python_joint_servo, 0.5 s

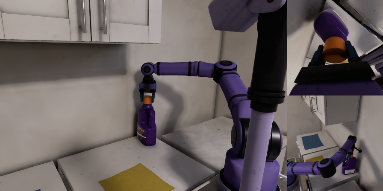R joints -131 -69 -92 91 -69 87 -91, 890 -130 272, 0 1 -100, -74 -67 -1, 56. Camera -30 569 584, 79 -57 -24, -59 -81 1
arm.servo_j([-2.287, -1.212, -1.607, 1.580, -1.205, 1.522, -1.594])
arm.gripper.move(0.056)

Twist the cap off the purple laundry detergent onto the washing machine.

arm.servo_j([-2.289, -1.165, -1.574, 1.543, -1.163, 1.565, -1.619])
arm.gripper.move(0.046)
